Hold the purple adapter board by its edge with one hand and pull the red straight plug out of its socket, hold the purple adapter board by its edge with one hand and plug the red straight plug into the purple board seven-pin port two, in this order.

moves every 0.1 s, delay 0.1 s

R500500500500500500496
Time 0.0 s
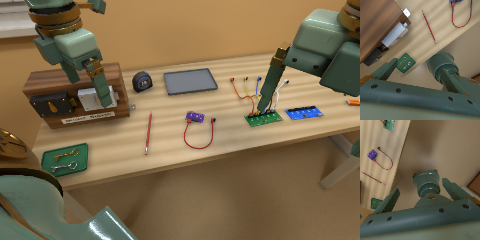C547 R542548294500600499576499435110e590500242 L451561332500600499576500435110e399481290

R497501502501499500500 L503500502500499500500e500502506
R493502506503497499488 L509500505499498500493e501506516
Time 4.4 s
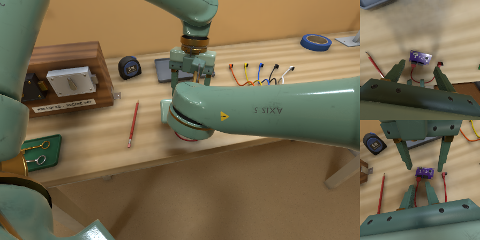C547 R502586342494571570600501507028e557518263 L505585355493596475596500473074e451501337

hold
L500500500500500500500
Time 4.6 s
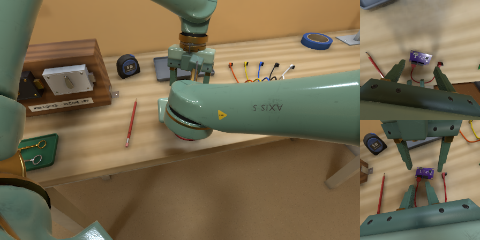C547 R501585341495571571600500507028e557516263 L504583355493596475596500473074e451500337

hold
L500501500500500500496
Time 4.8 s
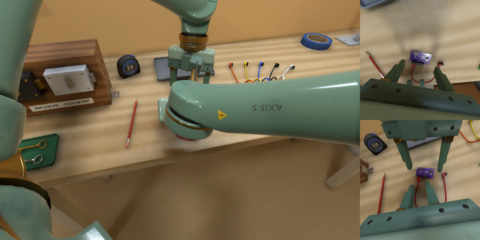C547 R501585341495571571600500507028e557516263 L504584355493596475596500473074e451500337

L499504500
L499508501e497510505
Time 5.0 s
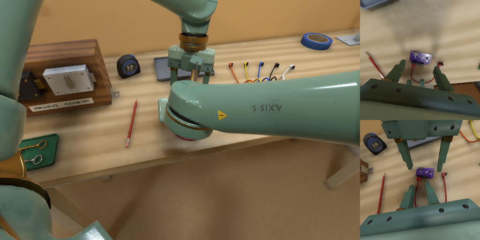C547 R501585341495571571600500507028e557516263 L504584355493596475596500473070e451500337

L500512503e496515507
L500514503e496518508
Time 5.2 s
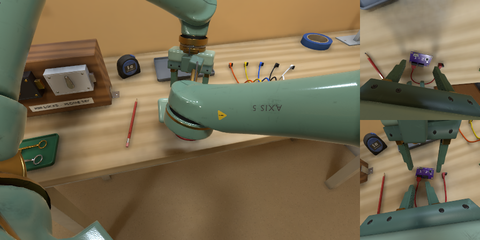C547 R501585341495571571600500507028e556516263 L504585355493596475596500473070e451502338

L500513502e496515506
L500510501e496511504
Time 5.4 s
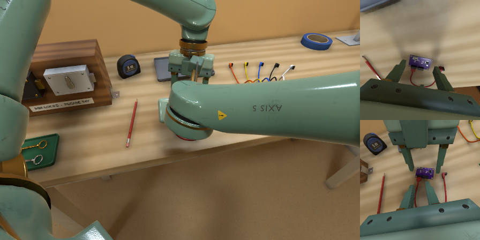C547 R501585341495571571600500507028e557516263 L504588356493596475596500473070e450506339

L500506500e497508503
L500503499501500500491e496506502
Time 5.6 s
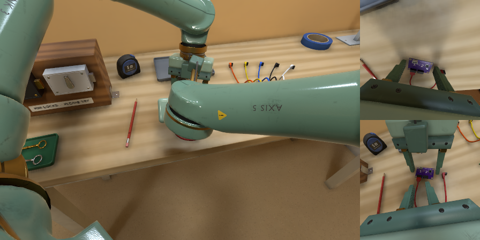C547 R501585341495571571600500507028e557516263 L504591356493596475596500473070e450508340

L500502500e496505502
Le497505502
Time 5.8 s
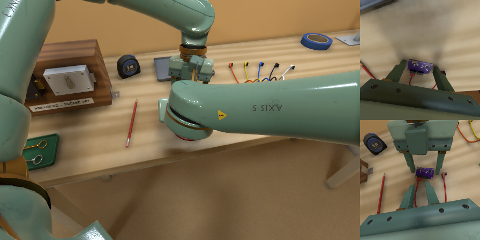C547 R501585341495571571600500507028e557516263 L504591357493597475596500473064e449509341

L500502500
hold
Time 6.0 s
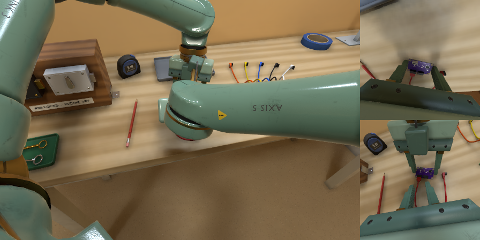C547 R501585341495571571600500507028e557516263 L504591357493597475596500473061e449510341

hold
L500502500500500499460
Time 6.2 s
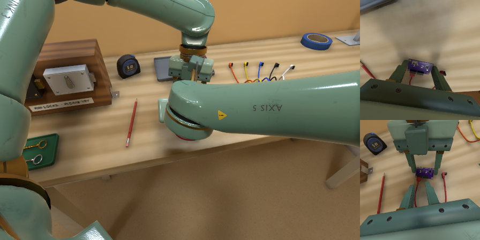C547 R501585341495571571600500507028e557516263 L504591357493597475596500473061e448510341

L500502500500500499460
L500502499500500499490
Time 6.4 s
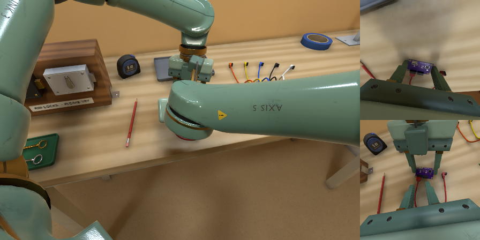C547 R501585341495571571600500507028e557516263 L504591357493597475596500473059e448510341

L500502499500500500490
L500502499499499500490
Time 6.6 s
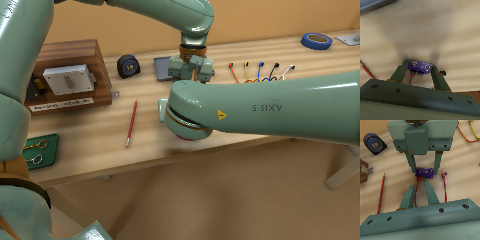C547 R501585341495571571600500507028e557516263 L504591357493597476596500473059e448510341

L500501499499495499500
L500500499500491499500e493504502
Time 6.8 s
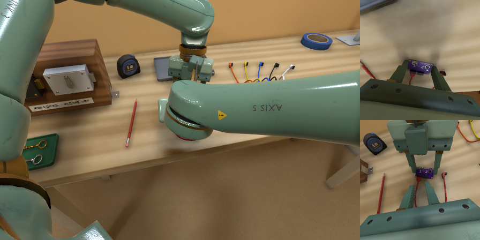C547 R501585341495571571600500507028e557516263 L504591357493597475596500474059e448510341

L499500499500487499500e488507502
Re500500500 L499500499499484500500e487509502
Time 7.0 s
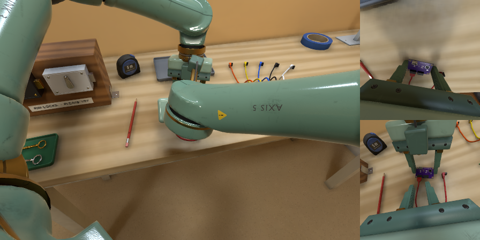C547 R501585341495571571600500507028e556516263 L504591356495597475598500481059e447510341

L499500500499483500500
L499501500500485500500e490504500
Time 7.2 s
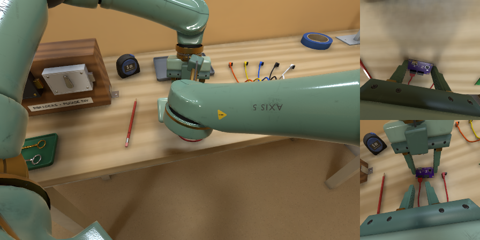C547 R501584341495571571600500507028e557516263 L504591356498597474600500493059e444512341

R500500499 L499501499500489500500
L499502499500494500500
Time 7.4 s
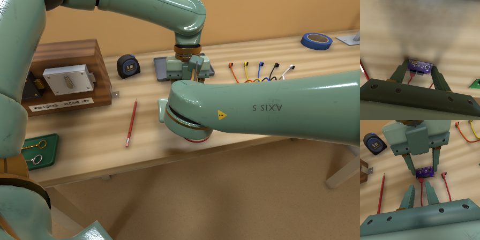C547 R501585341495571571600500507028e557516263 L504591357501597474600500503059e443513342

hold
L500502499500499499500
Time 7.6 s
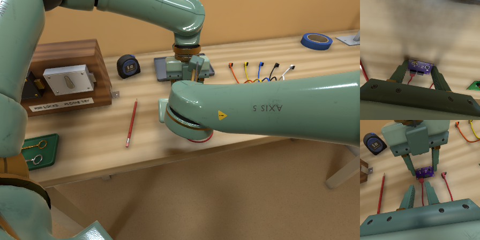C547 R501585341495571571600500507028e557516263 L504591357501597474600500507059e442513342

hold
hold
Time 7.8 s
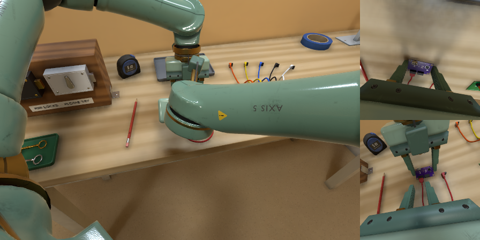C547 R501585341495571571600500507028e557516263 L504591357502597475600500507059e442513342

R500502504499500500495
R501506509
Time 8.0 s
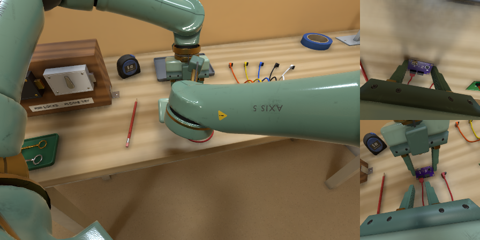C547 R501585341495571571600500507028e557516263 L504591357502597475600500507059e442513342

R501510514500501500500e497517504
R501511515e500526505
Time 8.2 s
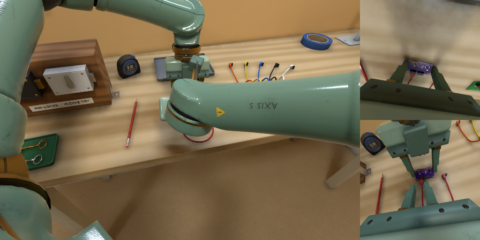C547 R502587344495571570600500507023e556518264 L504591357502597475600500507059e442513342

R501510512e501528505
R501509509e502524503
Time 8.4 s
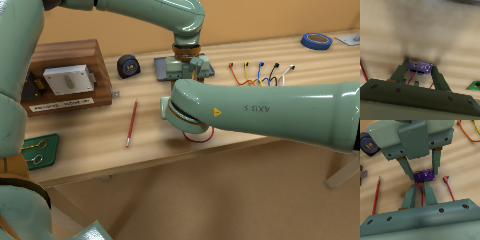C547 R502589347496571570600500506023e556523265 L504591357502597475600500507059e442513342

R500506505500500500500e501515501
R499504501e500509501
